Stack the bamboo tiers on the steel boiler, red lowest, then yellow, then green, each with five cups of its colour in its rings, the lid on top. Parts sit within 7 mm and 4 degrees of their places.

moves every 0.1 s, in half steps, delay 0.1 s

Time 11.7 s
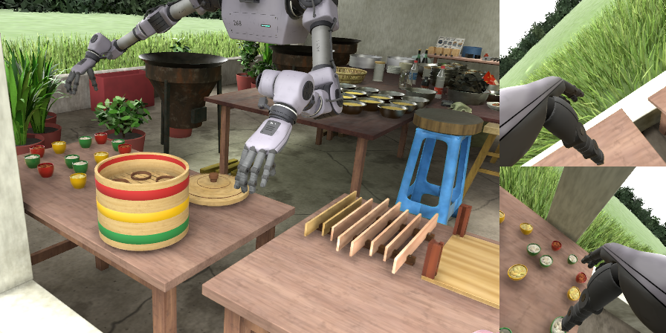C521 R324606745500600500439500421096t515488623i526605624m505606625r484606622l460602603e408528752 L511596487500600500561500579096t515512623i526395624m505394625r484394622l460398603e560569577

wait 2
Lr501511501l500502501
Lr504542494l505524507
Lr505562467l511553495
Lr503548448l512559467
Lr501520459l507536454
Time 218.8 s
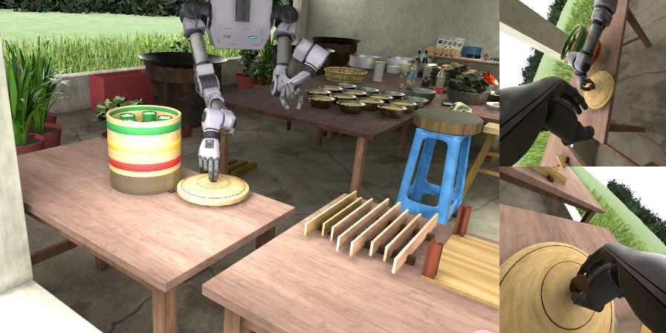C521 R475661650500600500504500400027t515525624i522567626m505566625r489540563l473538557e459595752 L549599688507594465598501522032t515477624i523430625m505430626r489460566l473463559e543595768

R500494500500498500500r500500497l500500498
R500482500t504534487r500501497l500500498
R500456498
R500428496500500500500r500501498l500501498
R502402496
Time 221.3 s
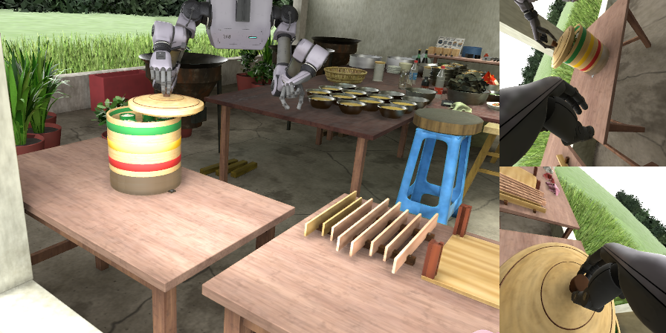C521 R423584665500600500518500402026t516525624i522567626m505565625r488543555l472540551e401589748 L549599688507594466598501522032t515477624i523430625m505430626r489460566l473463559e543595768

R408500524500494500500
R429512518502494498500
R451526513
R472524507
R490510501498500500500t503533488
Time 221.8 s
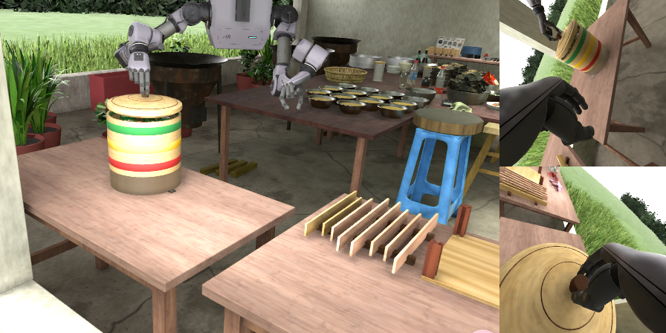C521 R407588670500600501522501402026t516525624i522567626m505565625r488543555l472540551e367567763 L549599688507594466598501522032t515477624i523430625m505430626r489460566l473463559e543595768

hold
hold
hold
R498498500
hold
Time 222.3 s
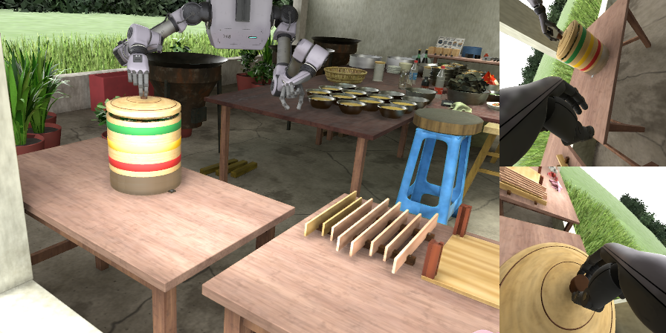C521 R406589670500600500522500402027t515525624i522567626m505565625r488543555l472540551e366566764 L549599688507594465598501522032t515477624i523430625m505430626r489460566l473463559e543595768

R498504498502500498500
R498508496502500496500
R498510498
R498510500
R500508500
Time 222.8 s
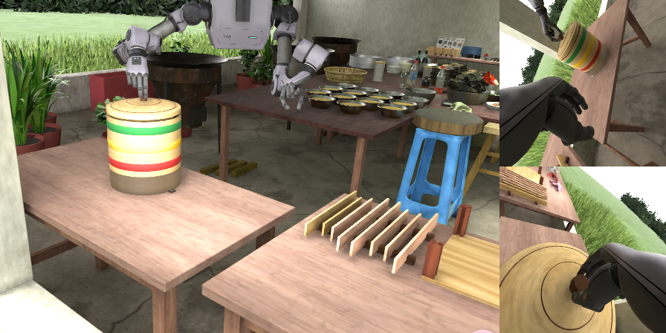C521 R406591670502600501522500402027t515525624i522567626m505565625r488543555l472540551e366566764 L549599688507594465598501522032t515477624i523430625m505430626r489460566l473463559e543595768

R500506498
hold
hold
hold
hold
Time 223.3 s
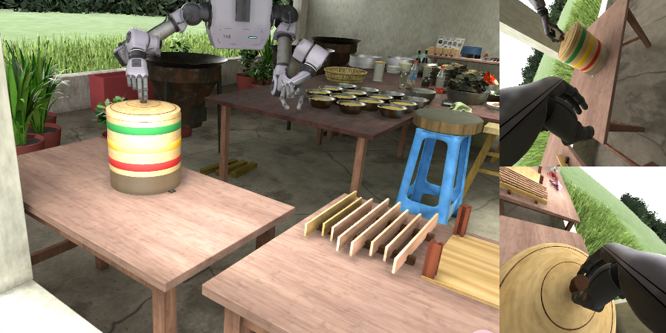C521 R406592670502600501522500402027t515525624i522567626m505565625r488543555l472540551e367567765 L549599688507594465598501522032t515477624i523430625m505430626r489460566l473463559e543595768

hold
hold
R500496498
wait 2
R500500500t503530490i499483494m500485494
R502506500t501514497i499492498m500493498
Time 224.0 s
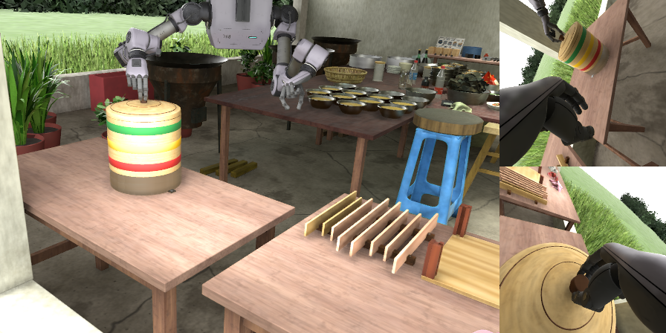C521 R406592669502600501522500402027t515524624i522567626m505565625r488543555l472540551e367568765 L549599688507594465598501522032t515477624i523430625m505430626r489460566l473463559e543595768

R502506500t501500500i500501500m500500501
Rt501500500m500501500
Ri500501500
Rt500500499i500501500m500501499
Rt500499500i500502500m500502500
R500500500t500496500i501505500m500506500r500499502l500499501
R500492500t500494500i501507500m500509500r500499505l500499504
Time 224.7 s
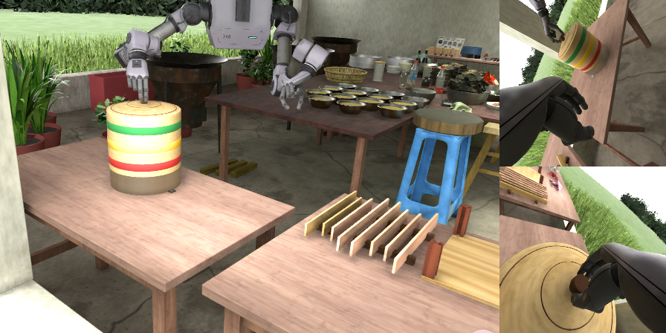C521 R406593669502600501522500402032t515521624i522570626m505568625r488543555l472540551e368569765 L549599688507594465598501522032t515477624i523430625m505430626r489460566l473463559e543595768

R500482500t500493500i501509500m500510500r500499505l500499504
R504460502t500492500i501509500m500510500r500499505l500499505
R515444509r500499505l500499504
R542442524r500499504l500499503
R568456542r500499503l500499502
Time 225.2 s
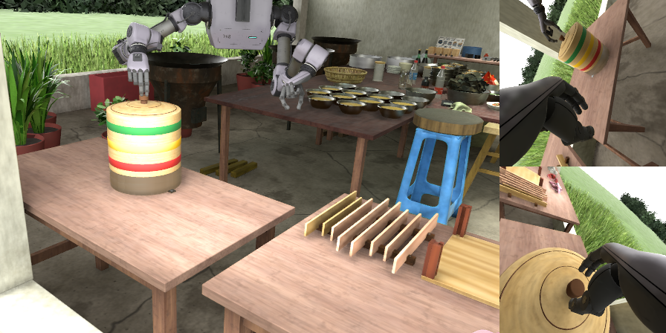C521 R408584671502600501522500402056t515511624i524582626m505582626r489541564l473538558e366565762 L548599688507594465598501522032t515477624i523430625m505430626r489460566l473463559e543595768

R583470549
R581476549
R568480540
R551486529
R528494516
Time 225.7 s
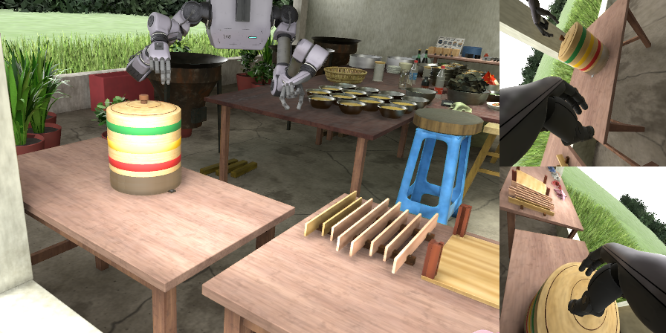C521 R427577682502600500522500402057t515510624i524583626m505583626r489540566l473538559e390586754 L549599688507594466598500522032t515477624i523430625m505430626r489460566l473463559e543595768

hold
R500500502
R500500500
hold
hold
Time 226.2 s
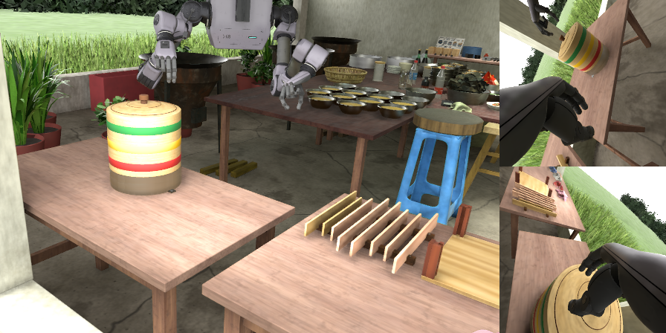C521 R430576683502600501522500402057t515510624i524583626m505583626r489540566l473538559e394588753 L549599688507594465598501522032t515477624i523430625m505430626r489460566l473463559e543595768

hold
hold
hold
hold
hold
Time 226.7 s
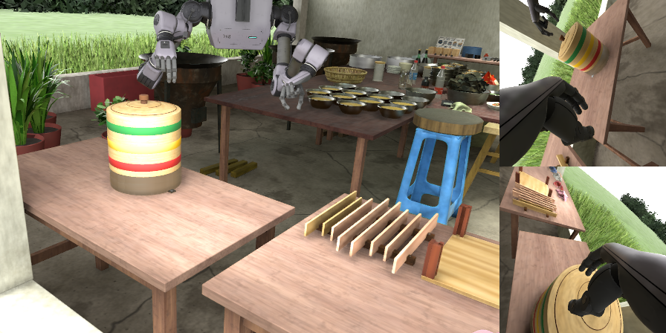C521 R430576683502600501522500402057t515510624i524583626m505583626r489540566l473538559e394588753 L549599688507594465598501522032t515477624i523430625m505430626r489460566l473463559e543595768

hold
hold
hold
hold
hold
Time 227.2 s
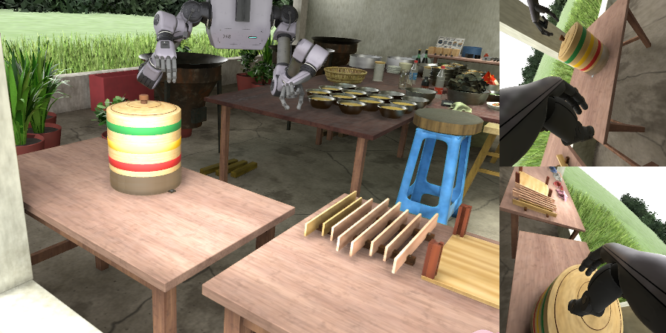C521 R430576683502600501522500402057t515510624i524583626m505583626r489540566l473538559e394588753 L549599688507594465598501522032t515477624i523430625m505430626r489460566l473463559e543595768

done
